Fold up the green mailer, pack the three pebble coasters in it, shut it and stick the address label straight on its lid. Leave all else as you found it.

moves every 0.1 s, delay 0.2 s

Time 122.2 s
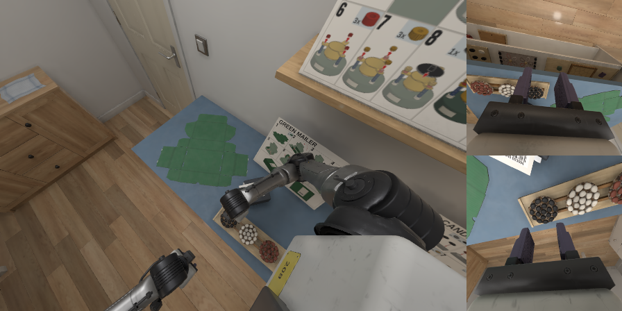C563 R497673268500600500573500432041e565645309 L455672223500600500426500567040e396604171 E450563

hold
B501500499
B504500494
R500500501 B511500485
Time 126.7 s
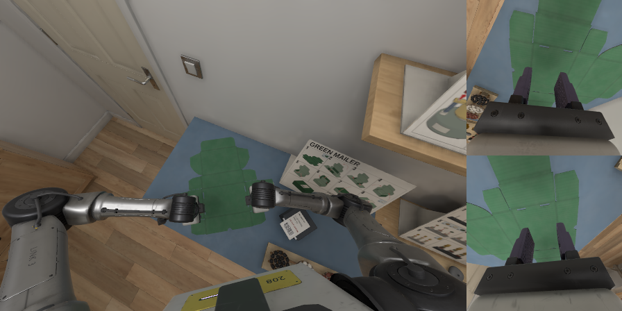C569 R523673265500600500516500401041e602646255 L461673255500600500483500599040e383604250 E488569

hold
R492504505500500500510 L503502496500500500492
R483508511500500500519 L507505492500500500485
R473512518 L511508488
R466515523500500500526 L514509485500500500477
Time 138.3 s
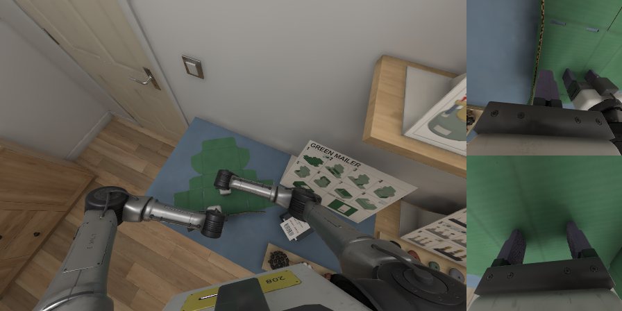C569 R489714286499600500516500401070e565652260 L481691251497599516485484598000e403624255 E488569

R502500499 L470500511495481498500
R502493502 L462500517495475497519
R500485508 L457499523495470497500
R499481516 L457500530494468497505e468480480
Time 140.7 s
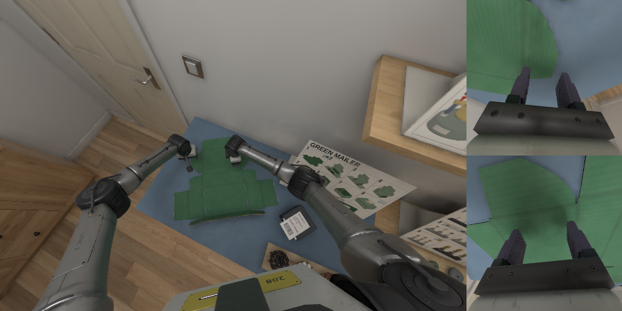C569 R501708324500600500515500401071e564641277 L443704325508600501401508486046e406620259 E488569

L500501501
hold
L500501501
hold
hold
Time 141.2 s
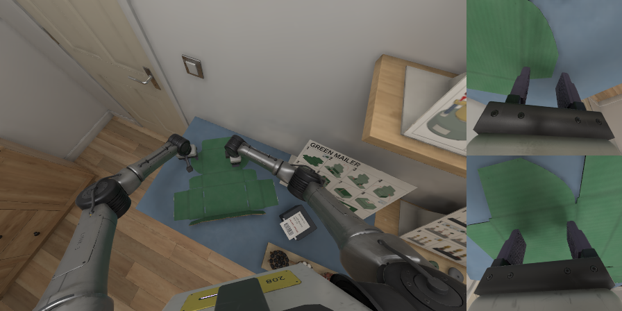C569 R501708324500600500515500401071e565641277 L442704325508600501401508486046e406620260 E488569

hold
R500508500 L500505500
R500514500 L500510500
R500515498 L501514499
R501510498 L501515499
R501508499 L500514500
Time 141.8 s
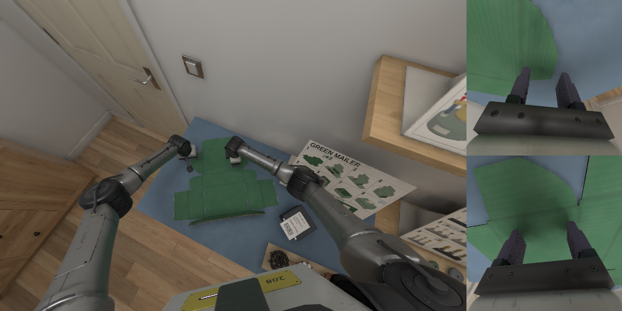C569 R501712324500600500515500401071e563642277 L442707325508600501401508486046e408622260 E488569

R501507499 L500512500
R501507498 L500508500
R502510498 L499505500
R502513497 L499504500
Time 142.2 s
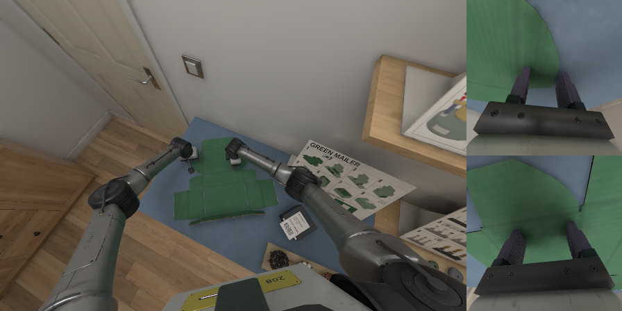C569 R501714324500600500515500401070e562642276 L443713325508600501401508486046e412625260 E488569

R503515496 L501504499
R502516496 L503503499
L504501499
R501516496 L507501500
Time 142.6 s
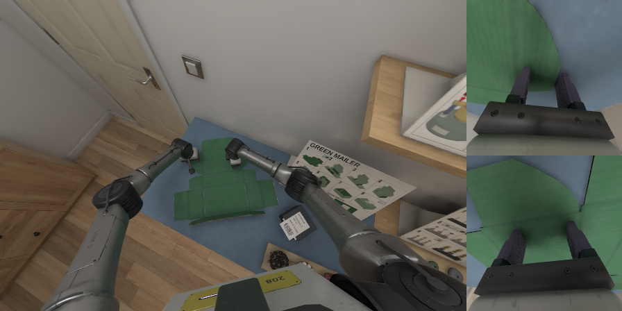C569 R501714324500600500515500401070e562642276 L443714325508600501401508486046e413625260 E488569

R500516496 L508501500
L506501499
hold
hold
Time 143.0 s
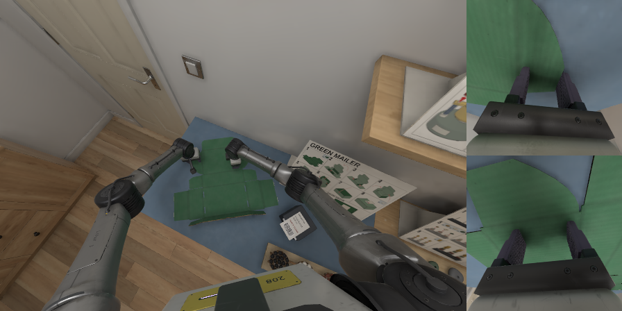C569 R501714324500600500515500401070e562642276 L444714325507600501401507485048e414625260 E488569

L506497499500500497500
R500515495 L507493499501500495500
L508489499501500494500
L510487500501501493500
R500515494 L512484500501501491500
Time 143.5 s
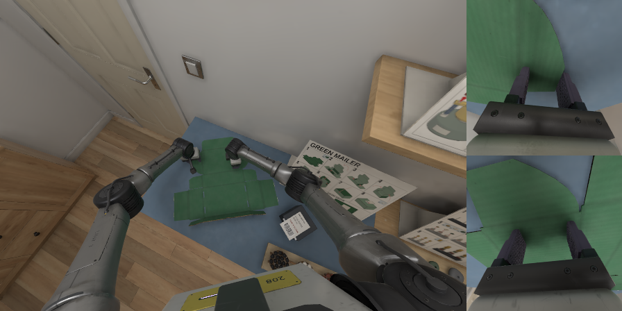C569 R501714324500600500515500401070e563642276 L444713325510600502402510485048e412625259 E488569

L514483500501500490500e488495498
R500515493 L516483501501500489500
L517486500501500490500
R501514493 L510496499501501494500
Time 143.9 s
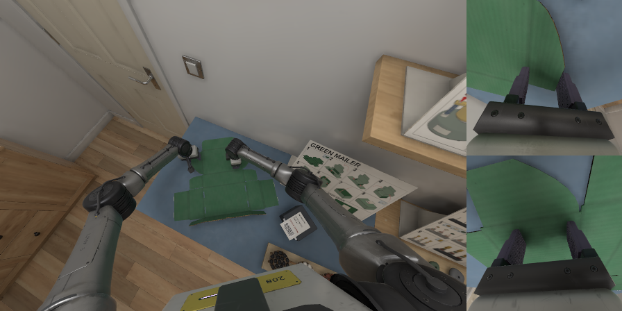C569 R501714324500600500515500401070e563643276 L446706326519598503403519485048e406623258 E488569

L501509498501501498500
R502514493 L493515497
L490515496
L493517497500500497500
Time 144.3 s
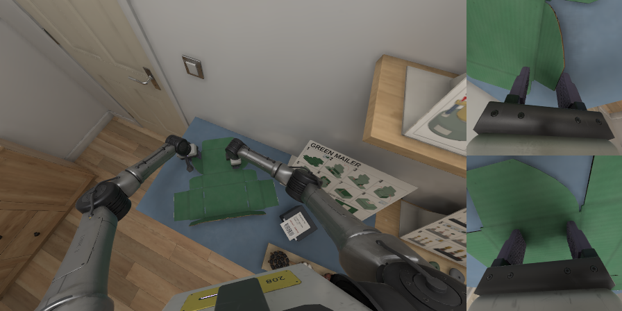C569 R501714324500600500515500401070e563643276 L446705326523597503404523485047e406623257 E488569

L498518497500500496491
L506512498501500495500
L510503499501500494482
L509493499501500493500
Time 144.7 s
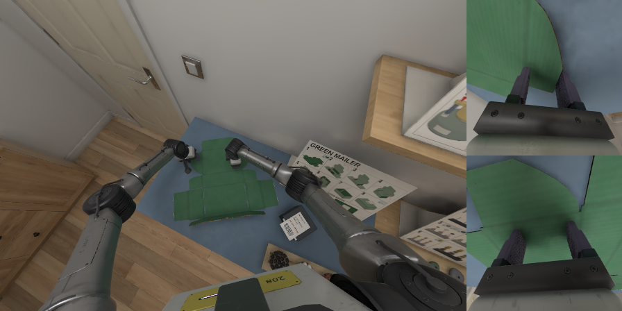C569 R501714324500600500515500401070e563643276 L444711325528596504405528486046e409627256 E488569

L511485499501500491471
L513482499501500493500
L513484499501500495500
L514493500
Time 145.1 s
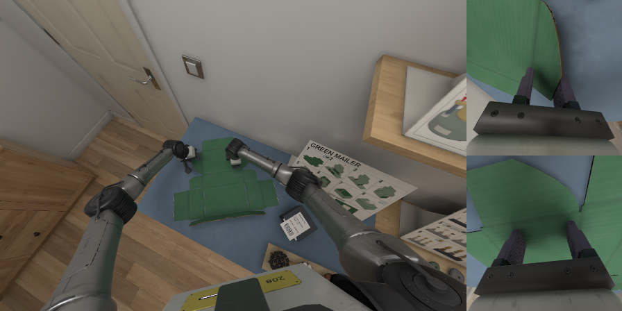C569 R501714324500600500515500401070e563643276 L447708326537593506408538486025e406627254 E488569

L512503500500500499497
L507510499499500502500
L500513497499500503500
L499509497e504499504
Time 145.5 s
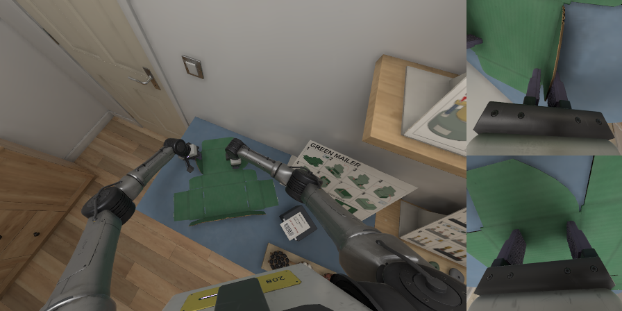C569 R501714324500600500515500401070e563643276 L452705327540592506409540486016e408627255 E488569

L499505497500500501500
L501502498500500501485
hold
hold
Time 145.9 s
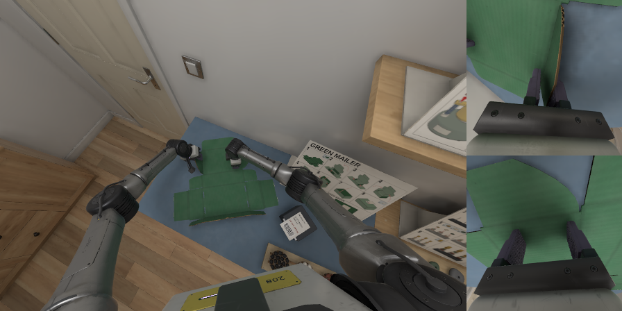C569 R501714324500600500515500401070e563643276 L452708327537593506408537486011e409627256 E488569

hold
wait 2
R502504494
R503495493
R508485483
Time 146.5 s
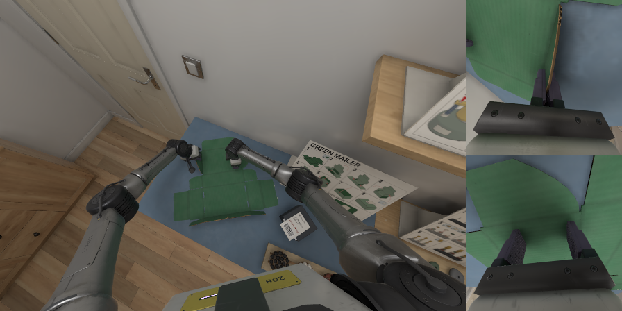C569 R501714324500600500515500401070e563643276 L452708326536593506408537486002e409627256 E488569

R514479474 L498500500
R519486461 L493500501500502500500
R521496451 L487500501500503500500
R522501446 L482500501501504500500
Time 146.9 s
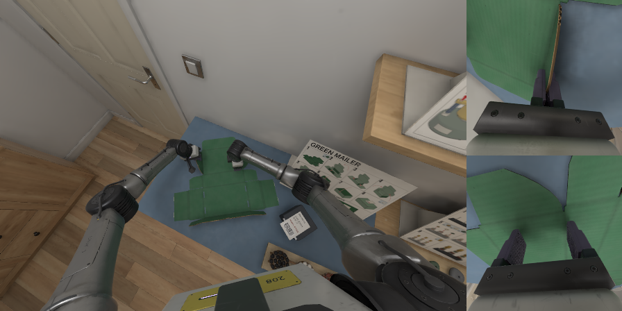C569 R506708316500600500515500401071e575645271 L452708326537593506408537487002e409626256 E488569

R523501445 L480500501501504500500
R524500446 L479499502501504500500
R523501446 L480499502501504500500
R522502447 L481499502501505500500
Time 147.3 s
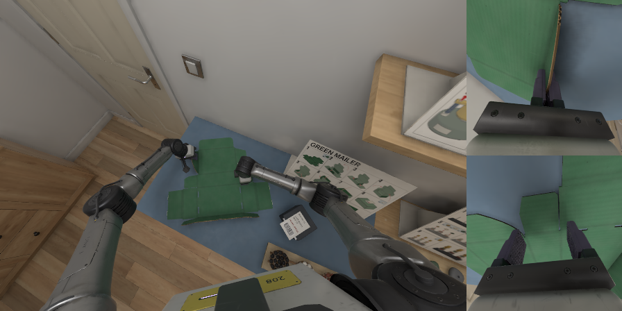C569 R515707293500600500515500401071e591648259 L444708327538592505408538492002e407626256 E488569

R522504451 L483500501501504500500
R519510462 L490500501
R515515475
R508515488 L500500501
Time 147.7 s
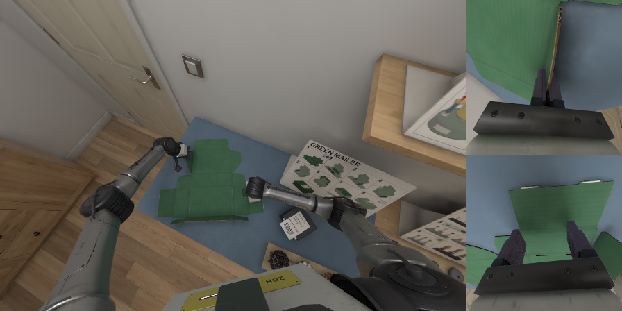C569 R525708272500600500515500401071e603648248 L437707327539592504408539497002e406625255 E488569

R504512495
R502509498
R502508499
R502510499
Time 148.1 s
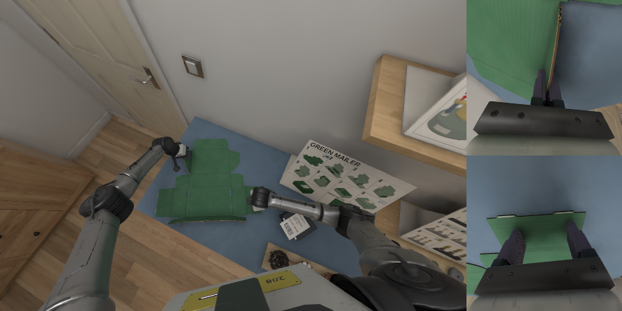C569 R528714267500600500515500401070e604648245 L437707328539592504408539497002e406625256 E488569

R502513498
hold
R503513498
hold
hold
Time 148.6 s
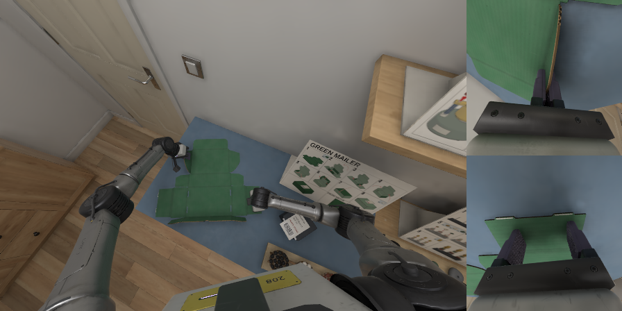C569 R528714267500600500515500401070e604649245 L437708328539592504408539497002e406625256 E488569

L499493498506501497500
L499486495511501493500
L497479491517502488500
L497473488521504484500
L497470484524506482500
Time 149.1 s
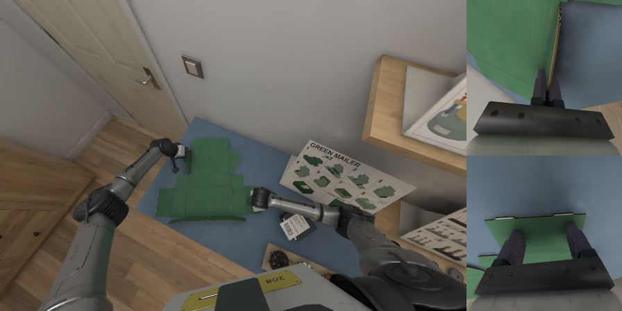C569 R528714267500600500515500401070e604648245 L436704327545589513411545503002e397626248 E488569

L497471481526508482500
R503513498500501500500 L498472478526509483500
L498473475526511484500
L498475473527512485500
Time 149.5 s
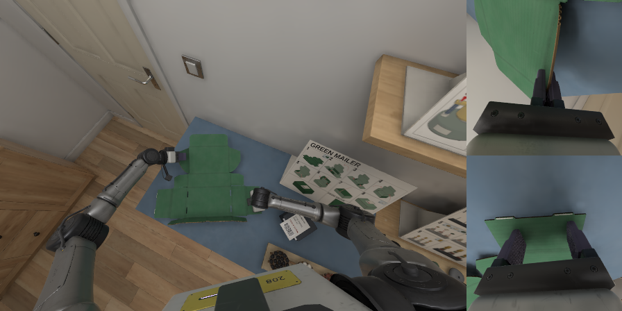C569 R528714267499600500516500401070e604648245 L435691321566566536425559529002e387630228 E488569

L498478470527513486500
L499480468527515488500e505514471
L500482467527516489500e506512477
L501486465527518491500
